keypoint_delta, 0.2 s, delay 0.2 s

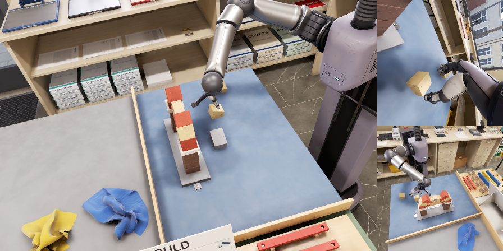R 21 792 860, 26 96 8, -28 0 96, 60, tips 13 3 104, 20 76 106, 6 75 106, -8 34 55. Base. Camera 868, -7 73 68, 100 10 0

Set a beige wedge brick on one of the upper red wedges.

R501504502495500500501501492t500501500i500499500m500500499r500500500 B500500500
